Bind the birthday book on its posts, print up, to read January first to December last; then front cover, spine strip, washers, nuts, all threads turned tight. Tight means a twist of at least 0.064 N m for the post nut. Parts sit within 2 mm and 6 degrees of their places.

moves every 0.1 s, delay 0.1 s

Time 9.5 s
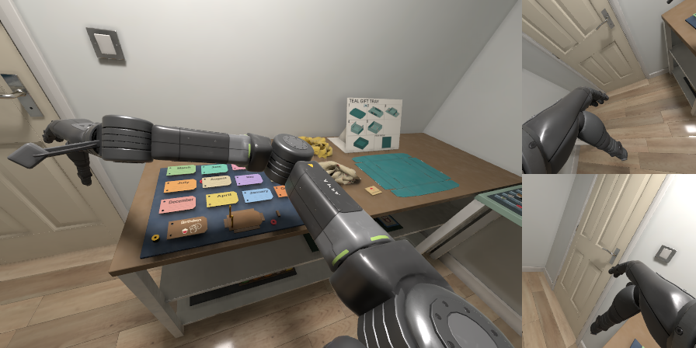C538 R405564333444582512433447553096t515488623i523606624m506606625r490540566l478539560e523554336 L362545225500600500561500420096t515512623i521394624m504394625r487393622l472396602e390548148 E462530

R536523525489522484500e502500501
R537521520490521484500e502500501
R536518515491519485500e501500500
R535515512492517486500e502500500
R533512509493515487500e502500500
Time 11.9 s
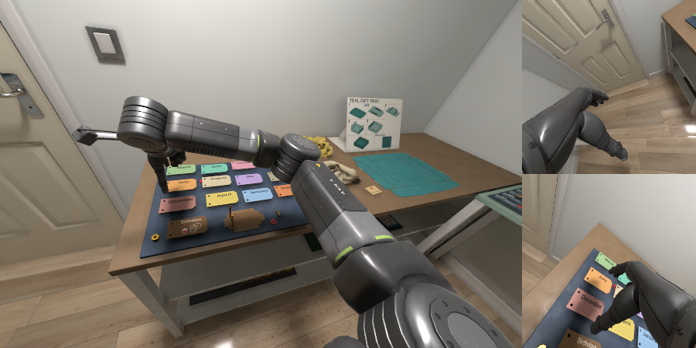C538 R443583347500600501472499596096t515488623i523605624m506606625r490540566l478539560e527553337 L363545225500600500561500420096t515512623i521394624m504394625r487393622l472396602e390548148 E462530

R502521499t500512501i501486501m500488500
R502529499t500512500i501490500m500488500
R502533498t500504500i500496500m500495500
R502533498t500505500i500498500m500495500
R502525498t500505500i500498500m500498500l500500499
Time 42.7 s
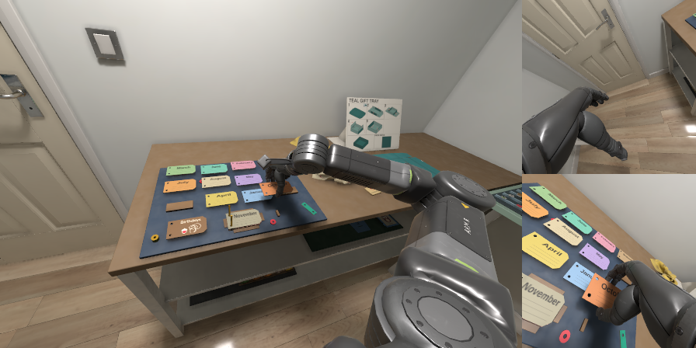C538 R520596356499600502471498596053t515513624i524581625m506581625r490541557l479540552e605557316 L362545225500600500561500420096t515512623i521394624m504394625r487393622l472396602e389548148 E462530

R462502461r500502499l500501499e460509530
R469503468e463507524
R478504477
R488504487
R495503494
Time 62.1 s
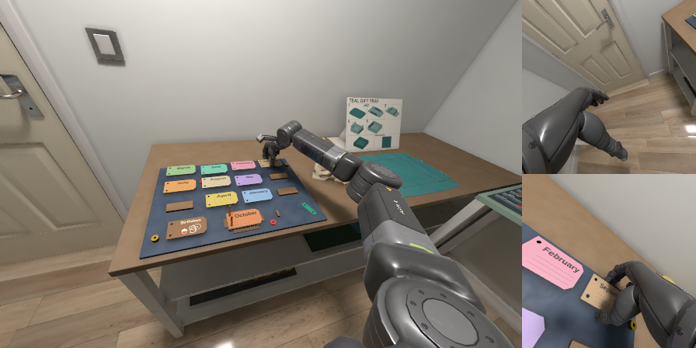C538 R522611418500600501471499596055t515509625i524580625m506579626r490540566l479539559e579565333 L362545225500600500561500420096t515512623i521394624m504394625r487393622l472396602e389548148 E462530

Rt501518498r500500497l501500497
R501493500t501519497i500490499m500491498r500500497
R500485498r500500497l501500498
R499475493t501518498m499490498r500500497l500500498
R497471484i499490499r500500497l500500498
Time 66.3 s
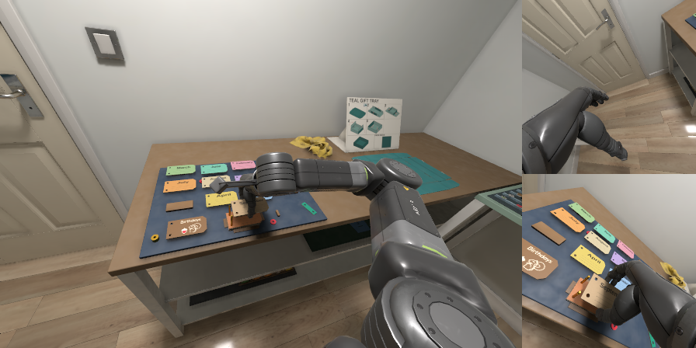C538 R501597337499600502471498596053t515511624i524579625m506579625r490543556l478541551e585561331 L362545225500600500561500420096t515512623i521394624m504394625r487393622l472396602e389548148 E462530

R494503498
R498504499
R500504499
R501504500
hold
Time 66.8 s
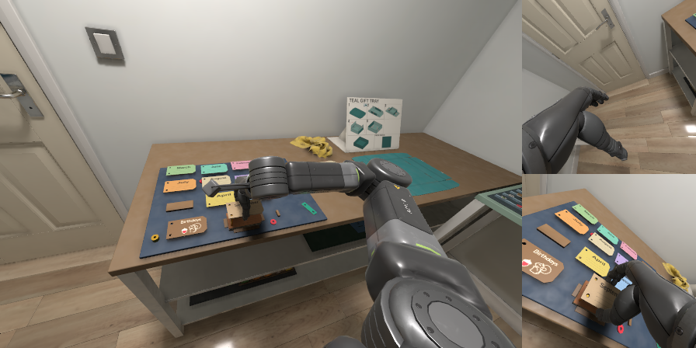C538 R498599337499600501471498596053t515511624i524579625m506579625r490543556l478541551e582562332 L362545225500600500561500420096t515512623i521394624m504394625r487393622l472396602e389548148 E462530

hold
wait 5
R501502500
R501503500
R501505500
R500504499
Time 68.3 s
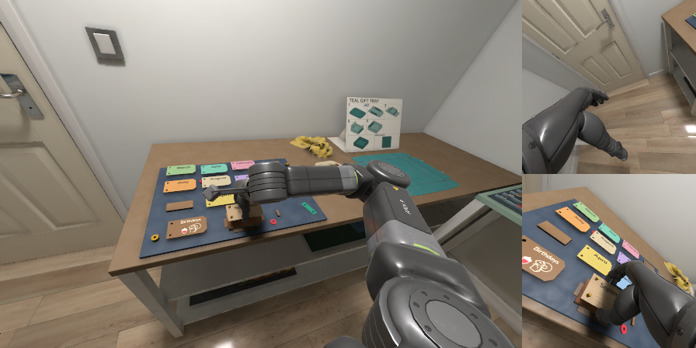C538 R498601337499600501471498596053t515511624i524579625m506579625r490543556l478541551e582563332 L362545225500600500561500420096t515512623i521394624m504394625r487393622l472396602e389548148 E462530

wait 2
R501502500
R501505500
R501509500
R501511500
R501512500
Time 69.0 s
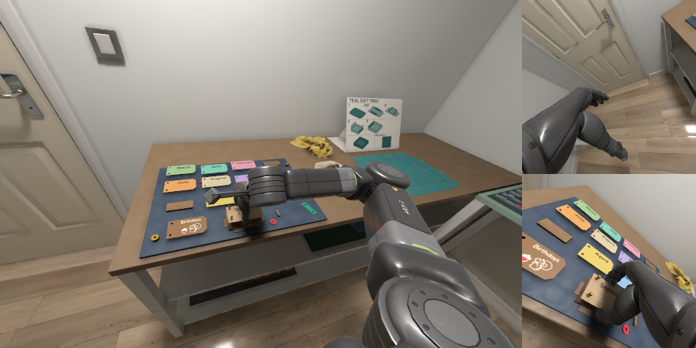C538 R498605337499600501471498596053t515511624i524579625m506579625r490543556l478541551e583565332 L362545225500600500561500420096t515512623i521394624m504394625r487393622l472396602e389548148 E462530

R501512500499500501500
R501510500
R501508500
R500504500
hold
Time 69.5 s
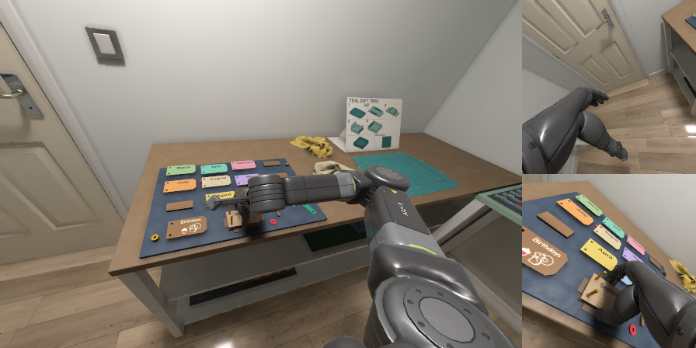C538 R498609337498600501471499596053t515511624i524579625m506579625r490543556l478541551e583566331 L362545225500600500561500420096t515512623i521394624m504394625r487393622l472396602e389548148 E462530

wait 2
Rt500510499i499495499m500496499
Rt500499500i500499500m500499500
Ri500501500m500501500
Rt500499500i500502500m500502500
Rt500499500i500503500m500503500
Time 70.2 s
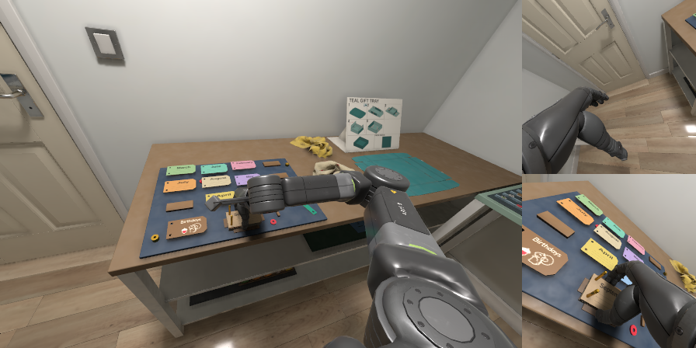C538 R498609337498600501471499596056t515509624i524580625m506580625r490543556l478541551e583566331 L362545225500600500561500420096t515512623i521394624m504394625r487393622l472396602e389548148 E462530

Rt500498500i500503500m500503500
Rt500494500i500507500m500507500r500500503l500500502
Rt500496500r500499504l500499503
Ri500505500m500505500r500498507l501498506
Rl500499504
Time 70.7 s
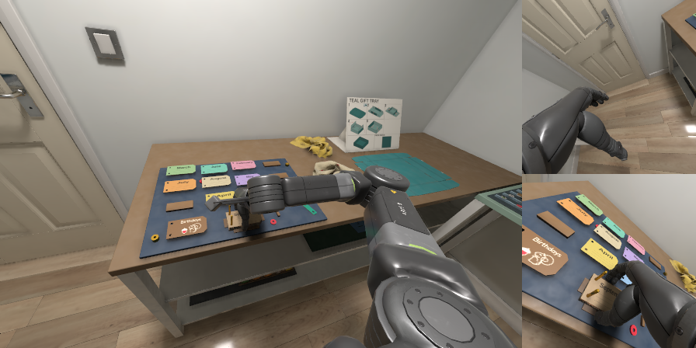C538 R498609337498600501471499596067t515505624i524587625m507587625r490542558l478541552e583566331 L362545225500600500561500420096t515512623i521394624m504394625r487393622l472396602e389548148 E462530

R501496499r500500503
R501491499r500500502l500500502e499493501
R501480500t500501500r500500502
R501468500
R496464507r500500502l500500501
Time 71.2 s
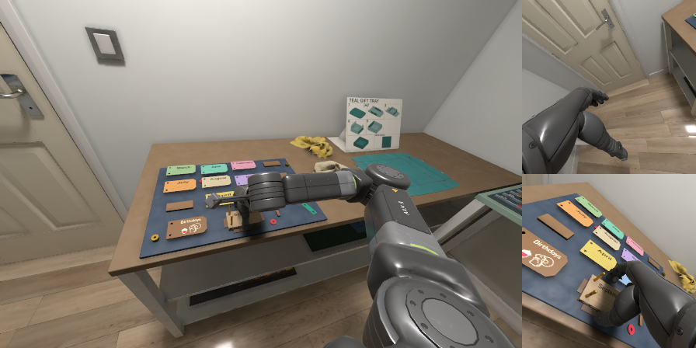C538 R498606337498600501471499596069t515504624i524589625m507589625r490541564l478540558e583564332 L362545225500600500561500420096t515512623i521394624m504394625r487393622l472396602e389548148 E462530

R487469518r500499501l500500501
R478480531
R472491539
R469499543501500499500l501499501e471500510
R468504544e470501509
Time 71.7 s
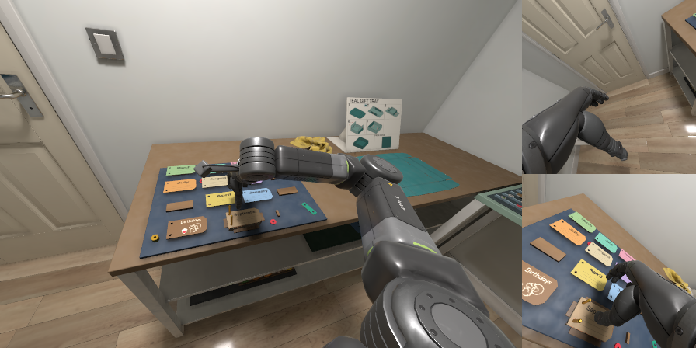C538 R490594347498600500471499596069t515505624i524589625m507589625r490540566l478540559e576561335 L362545225500600500561500420096t515512623i521394624m504394625r487393622l472396602e389548148 E462530

R468507544e469502508
R469510543e470505506
R471513541501501500500e470506505
R473514537e470505504
R478512530
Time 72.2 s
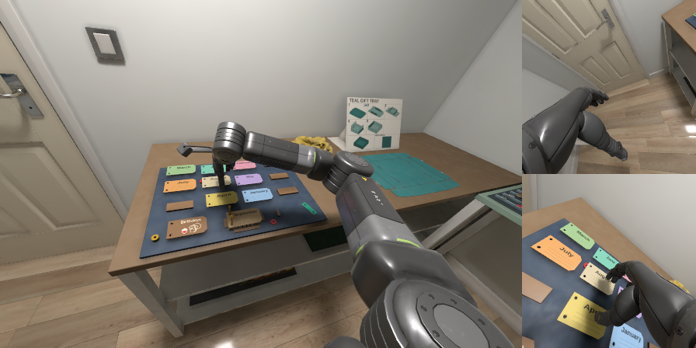C538 R474599369500600501471499596069t515505624i524589625m507589625r490540566l479539560e558563339 L362545225500600500561500420096t515512623i521394624m504394625r487393622l472396602e389548148 E462530

R485508522
R492504513
hold
hold
hold
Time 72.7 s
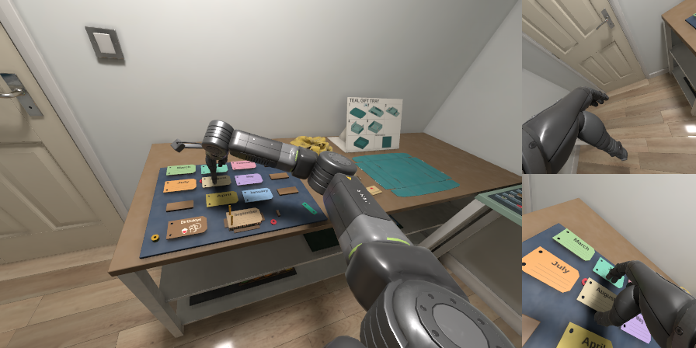C538 R468602377500600501471499596069t515505624i524589625m507589625r490540566l479539560e554564339 L362545224500600500561500420096t515512623i521394624m504394625r487393622l472396602e390548148 E462530

hold
hold
R501499500
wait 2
R501504500
R502510501
R502516501
R502518501
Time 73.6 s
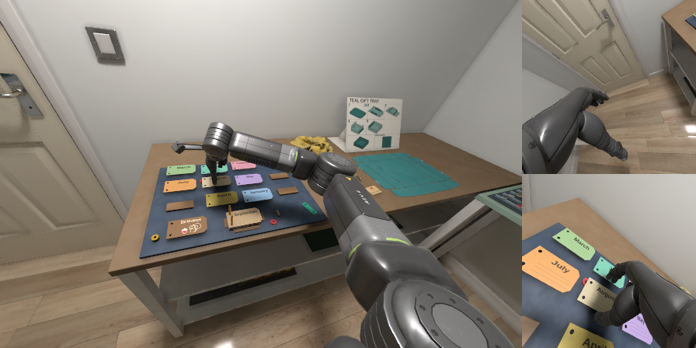C538 R468604377500600501471498596069t515505624i524589625m507589625r490540566l479539560e554565339 L362545225500600500561500420096t515512623i521394624m504394625r487393622l472396602e390548148 E462530

R502516500
R501513500
R501508500
hold
hold
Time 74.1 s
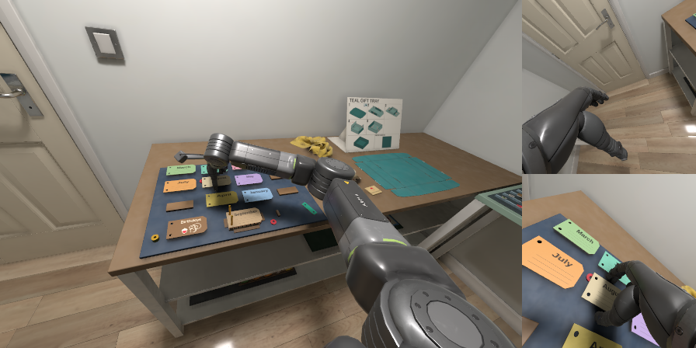C538 R468611377500600501471499596069t515505624i524589625m507589625r490540566l479539560e554568338 L362545225500600500560500420096t515512623i521394624m504394625r487393622l472396602e390548148 E462530

hold
Rt500505500i500494500m500494500
Rt500511500i500488500m500489500
Rt500512500i500488500m500488500
Rt500501500i500499500m500499500
Rt500506500i499499500m500499499r500501499l500500499
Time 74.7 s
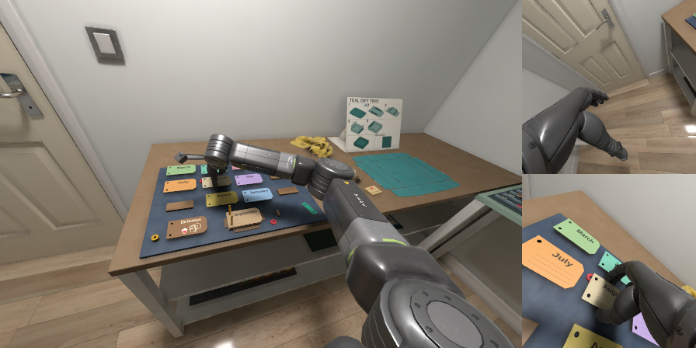C538 R468611377500600501471499596056t515510625i524581625m507581626r490540566l479539560e554568338 L362545225500600500561500420096t515512623i521394624m504394625r487393622l472396602e390548148 E462530

Rt501513499i499496500m500496499r500500497l500500497
Rt501518498i499493499m499493498l501500497
Rt501516498i500492499m499492498r500500497
R501495500t501517498i500489499m499490498r500500497l501501497
R501488500r500500497
R504478496r500500497
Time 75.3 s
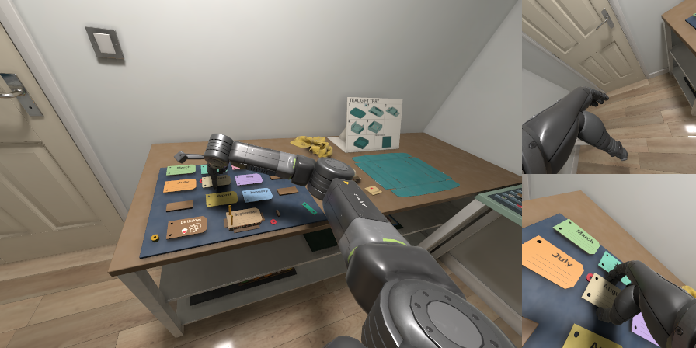C538 R468610377500600501471499596053t515513625i524580625m506581625r490540562l479539555e554568338 L362545225500600500561500420096t515512623i521394624m504394625r487393622l472396602e390548148 E462530

R509470490t501518498r500500497l500500498
R518468480e517485500
R528471469
R536479460i499491499m500491499r499501498l500501498
R540487455
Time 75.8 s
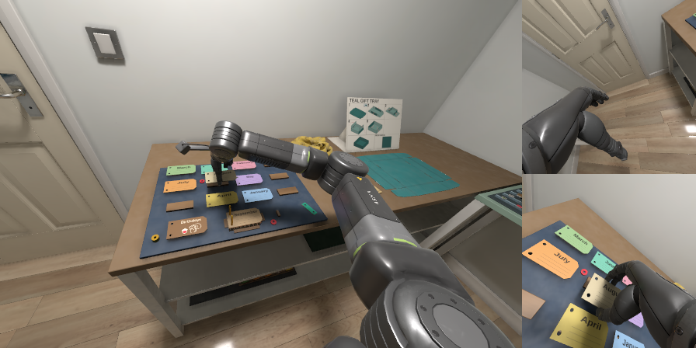C538 R477597367499600502472498596053t515512625i524580625m506580625r490540558l479540553e563562338 L362545225500600500560500420096t515512623i521394624m504394625r487393622l472396602e390548148 E462530

R542492453
R542496453e538495489
R540499455t500518497r500502499l500501499e536494488
R538501456e534495487
R532503463e527497488
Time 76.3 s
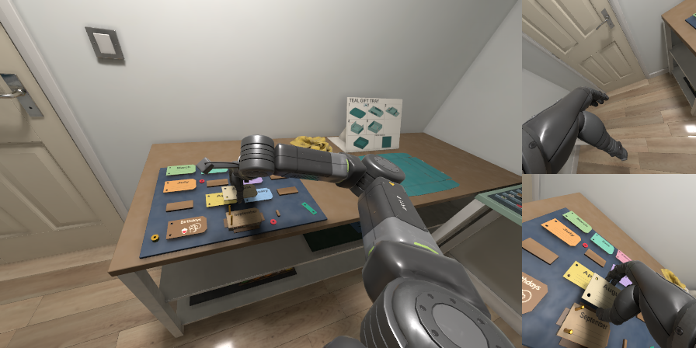C538 R494595347499600502471498596053t515512625i524580625m506580626r490542556l478541551e578561334 L362545225500600500561500420096t515512623i521394624m504394625r487393622l472396602e389548148 E462530

R523506474
R514506485
hold
R502500498
hold
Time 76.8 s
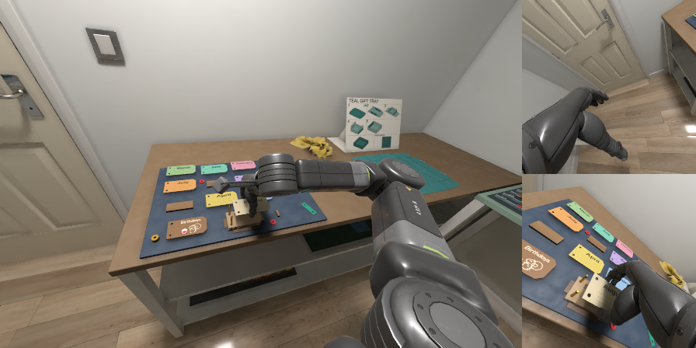C538 R502597338499600502472498596053t514512624i524580625m506580626r490542556l478542551e587560330 L362545225500600500561500420096t515512623i521394624m504394625r487393622l472396602e389548148 E462530

hold
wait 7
R495500498
R491500497500501499500
R488501496
R489501497t502518498m500491498r500501500
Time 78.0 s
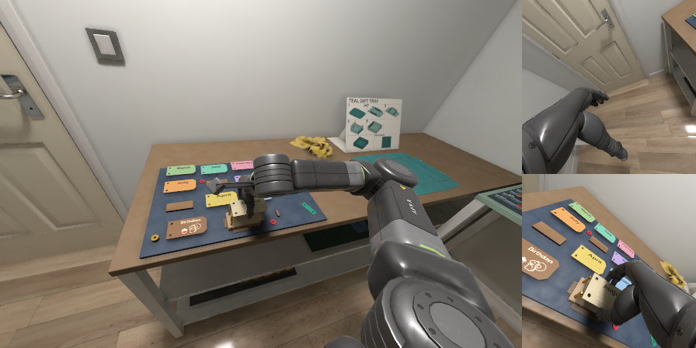C538 R500597337500600501472499596053t514512624i524580625m506580626r490542556l478542551e584561331 L362545225500600500561500420096t515512623i521394624m504394625r487393622l472396602e389548148 E462530

R493503497
R498504499
R501504500
R501503500
R501502500
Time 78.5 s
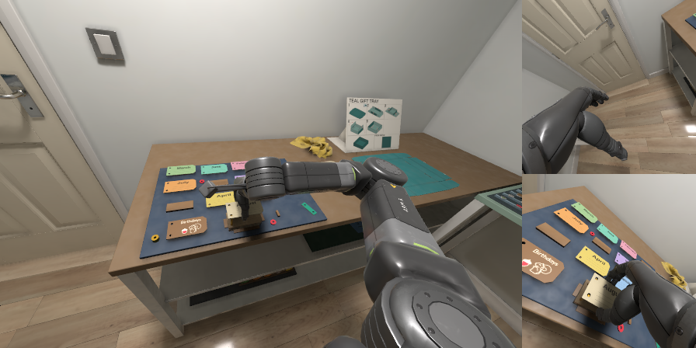C538 R497599337500600501472499596053t515512624i524580625m506580625r490543556l478542551e580562333 L362545225500600500561500420096t515512623i521394624m504394625r487393622l472396602e389548148 E462530

R501501499
hold
hold
R501500500
hold
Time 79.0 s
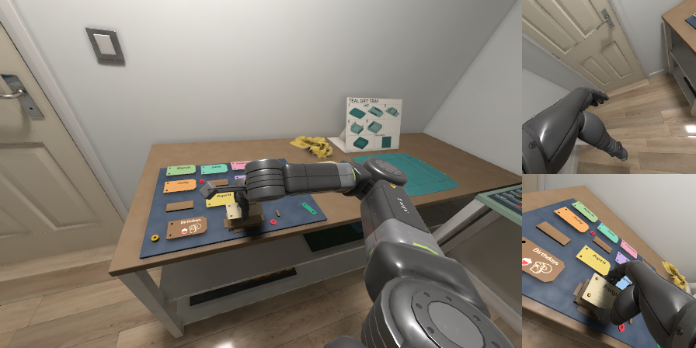C538 R497600336500600501472499596053t515512624i524580625m506580625r490543556l478542551e580562333 L362545225500600500561500420096t515512623i521394624m504394625r487393622l472396602e389548148 E462530

hold
hold
R501501500501500499500
R501502500
R500504500
R500503500
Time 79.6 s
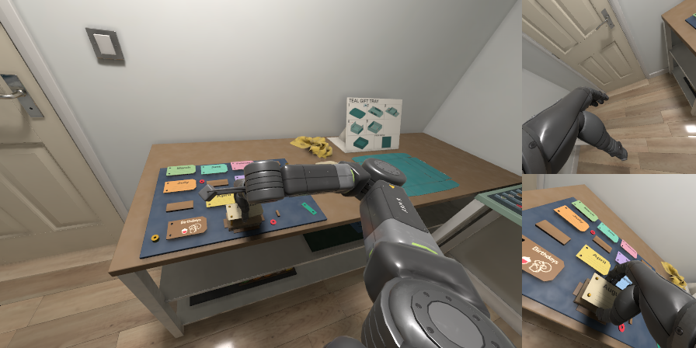C538 R498601337501600502472498596053t515512624i524580625m506580625r490543556l478542551e580563333 L362545225500600500561500420096t515512623i521394624m504394625r487393622l472396602e389548148 E462530

R501502500
hold
R501500500
hold
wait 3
R501503499
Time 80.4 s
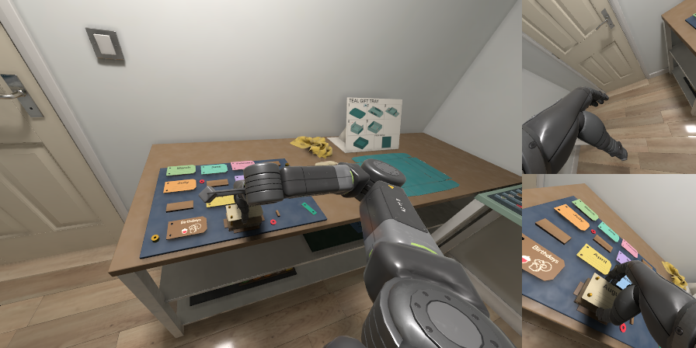C538 R497602337501600502472498596053t515512624i524580625m506580625r490543556l478542551e580563333 L362545225500600500561500420096t515512623i521394624m504394625r487393622l472396602e389548148 E462530

R501508499
R501513500
R501514500
R501513500
R501511500500500501500
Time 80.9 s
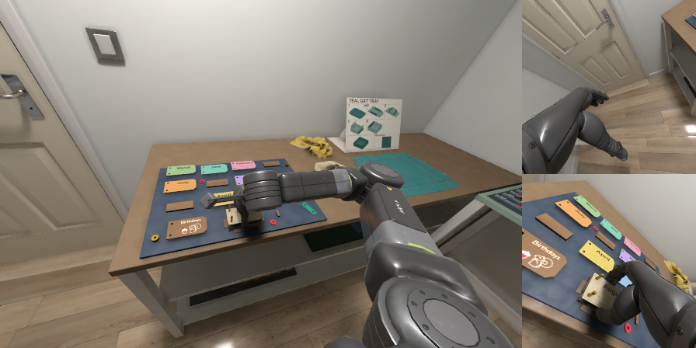C538 R497607336502600502472498596053t515512624i524580625m506580625r490543556l478542551e580565333 L362545225500600500561500420096t515512623i521394624m504394625r487393622l472396602e389548148 E462530

R501506500
hold
hold
hold
Rt500514499i499493500m500493499
Rt500505500i500498500m500498500
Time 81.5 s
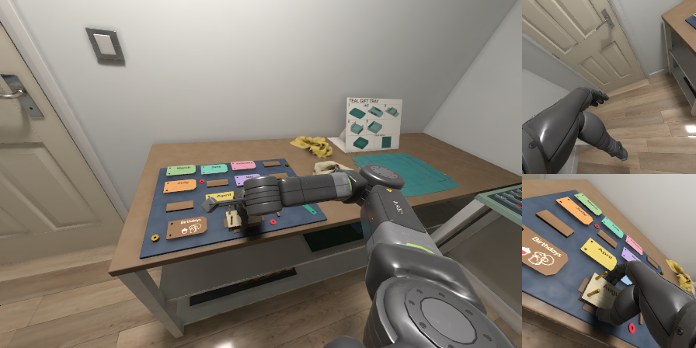C538 R498609336501600502472498596053t515512624i524580625m506580625r490543556l478542551e581566332 L362545225500600500561500420096t515512623i521394624m504394625r487393622l472396602e389548148 E462530

Rt500499500i500501500m500501500
Rt500499500i500501500m500501500
Rt500498500i500502500m500502500
Rt500498500i500502500m500502500
Rt500495500i500505500m500506500r500499501l500499501
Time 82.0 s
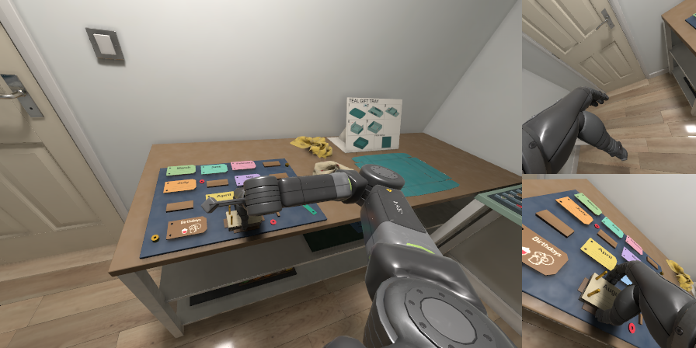C538 R498609336501600502472498596058t515510625i524582626m507583626r490543556l478542551e581566332 L362545225500600500561500420096t515512623i521394624m504394625r487393622l472396602e389548148 E462530

Rt500495500i500506500m500506500r500500503l501497503
Rr500498506l500499504
Rr500499504l500499503
R500498500r500497504l500500506
R500493500r500498504
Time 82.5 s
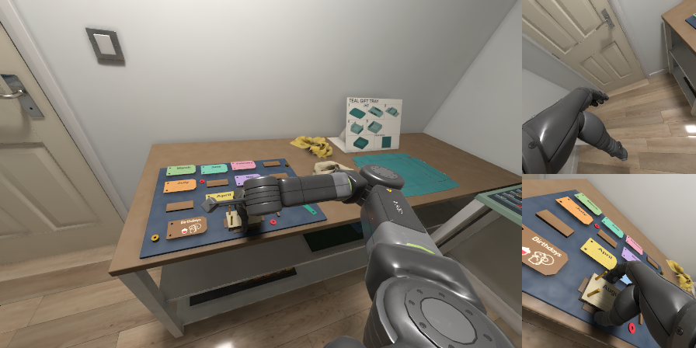C538 R498609336501600502472498596069t515505625i524588626m507589626r490541561l478540555e581566332 L362545225500600500561500420096t515512623i521394624m504394625r487393622l472396602e389548148 E462530

R500485500
R500471500
R497462502r500501501e493483505
R482467510r500501501
R466479519
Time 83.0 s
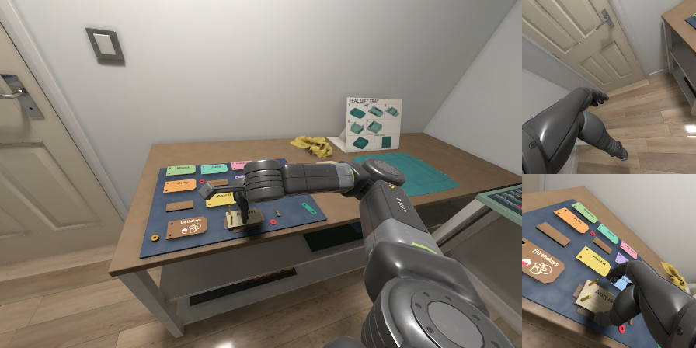C538 R496598337500600502472498596069t515504625i524588626m507589626r490540565l478539559e579563333 L362545225500600500561500420096t515512623i521394624m504394625r487393622l472396602e389548148 E462530

R453492525499499500500
R449498527
R449502527
R450504527e454501505
R451507527e457500503
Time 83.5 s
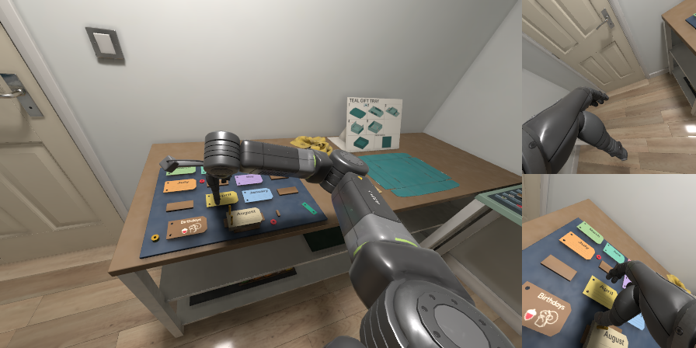C538 R474595349501600501471499596069t515504625i524588626m507589626r490540566l478539559e560562339 L362545225500600500561500420096t515512623i521394624m504394625r487393622l472396602e390548148 E462530

R451509527e457501501
R450511527e455504498
R450510528501500502500e455503496
R453509526
R458509523
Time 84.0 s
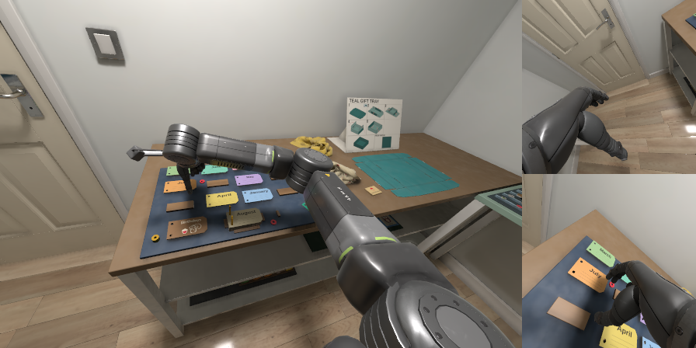C538 R450600362501600501471499596069t515504625i524588626m507589626r490540566l478539559e538563339 L362545225500600500561500420096t515512623i521394624m504394625r487393622l472396602e390548148 E462530

R468506518
R479504512 L502498500
R491501506
R498500503
hold
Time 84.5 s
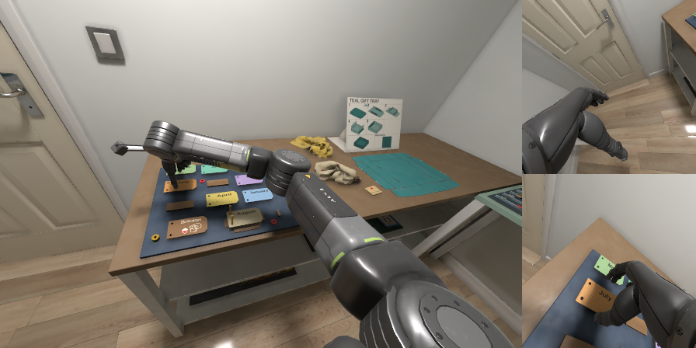C538 R438602368500600501471499596069t515504625i524588626m507589626r490540566l478539559e525563336 L363545225500600500561500420096t515512623i521394624m504394625r487393622l472396602e390548148 E462530

hold
hold
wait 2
R501504499
R501509499
R501515499
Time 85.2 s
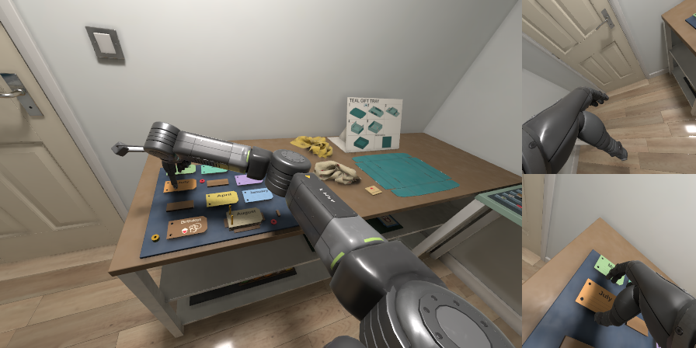C538 R438603368500600502471498596069t515504625i524588626m507589626r490540566l478539559e525563336 L363545225500600500561500420096t515512623i521394624m504394625r487393622l472396602e390548148 E462530

R501517500
R502517500
R502513500
R501507500
hold
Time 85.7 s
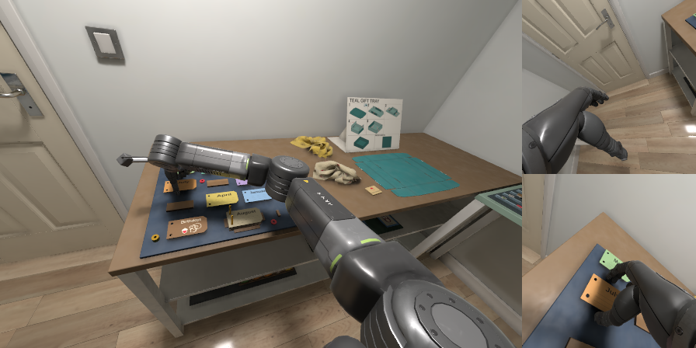C538 R438610368500600502471498596069t515504625i524588626m507589626r490540566l478539559e525567335 L363545225500600500561500420096t515512623i521394624m504394625r487393622l472396602e390548148 E462530

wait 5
R502498500
hold
hold
hold
Rt500502500i500498500m500497500
Rt500508500i500493500m500492500
Rt500511500i500489500m500488500
Rt500511500i500489500m500489500
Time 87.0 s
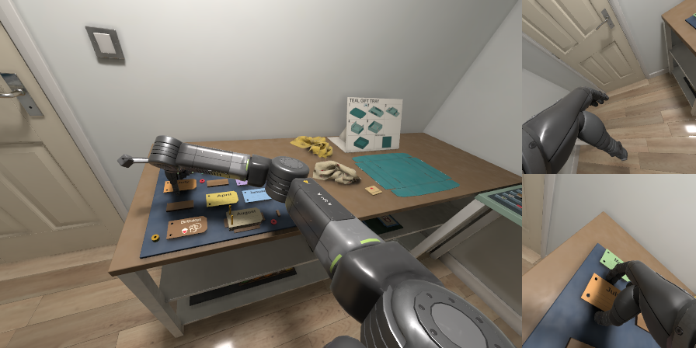C538 R438611368500600502471498596064t515507625i524586626m507586626r490540566l478539559e525568335 L363545225500600500561500420096t515512623i521394624m504394625r487393622l472396602e390548148 E462530

Rt500498500i500495500m500499500
Rt500505500i500499500m500498499
Rt501513499i499497499m500495498r500500497l501500498
Rt502520498i499494499m499492498
R501498499r500500497l501500497
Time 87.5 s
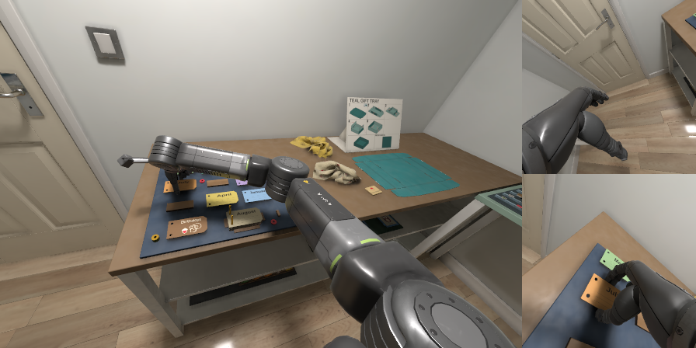C538 R438611368500600502471498596054t515510625i524580626m507580625r490540565l479539559e525568335 L363545225500600500561500420096t515512623i521394624m504394625r487393622l472396602e390548148 E462530

R501492499t501519497i499491499m499490498r500500497
R502485499m500490498r500500497l501500498e500490501
R508476497r500500497l500500498
R516471494r500500497l500500498
R530473487
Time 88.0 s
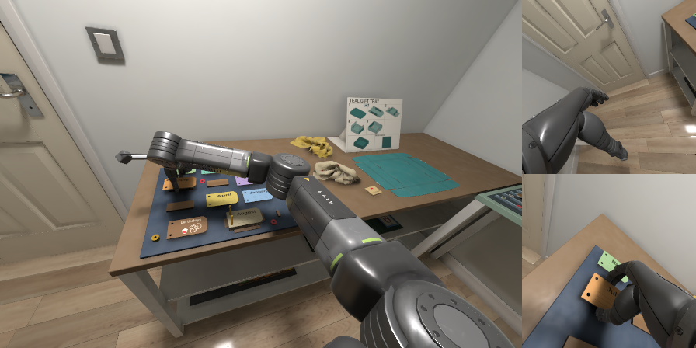C538 R439606368500600502471498596053t515512624i523580625m506580625r490540560l479539555e526565336 L363545225500600500560500420096t515512623i521394624m504394625r487393622l472396602e390548148 E462530

R543480481t500518498r500501497l500501498
R552487477e547497508
R554490475e548497505
R554491475i500491499r499501499l500501499e548496502
R554491475
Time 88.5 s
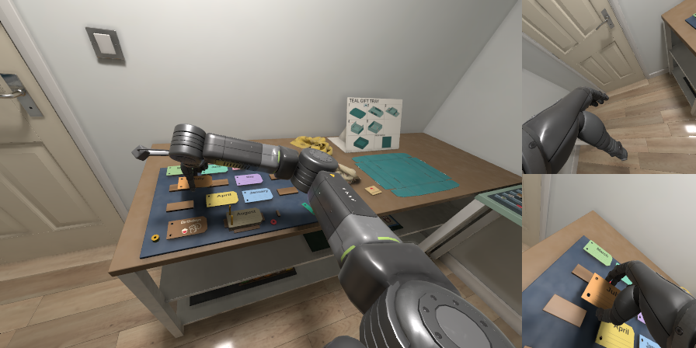C538 R457598359499600502471498596053t515512624i523580625m506580625r491541557l479540552e544563339 L362545225500600500560500420096t515512623i521394624m504394625r487393622l472396602e390548148 E462530

R554493475
R555496475r500502499l500501499
R555498475
R554499475
R551500476
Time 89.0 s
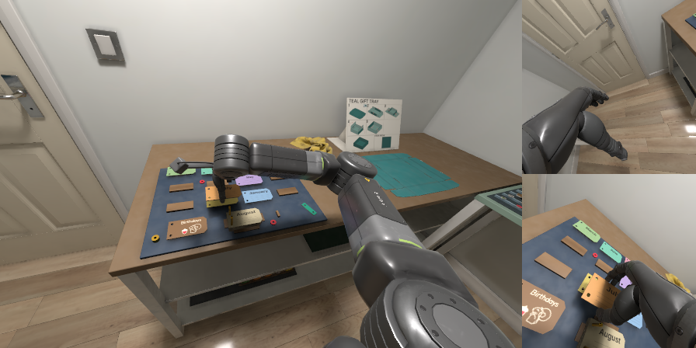C538 R482595348499600502471497596053t515512624i524580625m506580625r490543556l478542551e567562337 L362545225500600500561500420096t515512623i521394624m504394625r487393622l472396602e389548148 E462530

R547502478e546493484
R536504484
R524505490
R511503495
hold
